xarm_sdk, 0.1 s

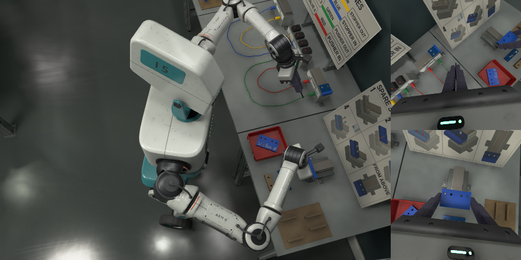R 542 -11 81, 38 17 -91, 41 -91 0, 91. L 469 283 201, 47 -9 -88, -18 -98 0, 4. Base. Camera 205 -489 1432, -9 39 -92, 99 17 -3
right.set_servo_cartesian([542.1, -10.6, 80.8, -179.8, -24.9, 24.0])
right.set_gripper_position(604)
left.set_servo_cartesian([468.6, 283.3, 201.2, 179.9, -28.8, -10.6])
left.set_gripper_position(28)
base.move(0.0, 0.0, 0.0)

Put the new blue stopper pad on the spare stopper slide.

right.set_servo_cartesian([542.1, -10.7, 76.3, -179.8, -24.9, 24.1])
right.set_gripper_position(539)
left.set_servo_cartesian([468.5, 283.3, 201.3, 179.9, -28.8, -10.6])
left.set_gripper_position(3)
base.move(-0.2, 0.0, 0.0)
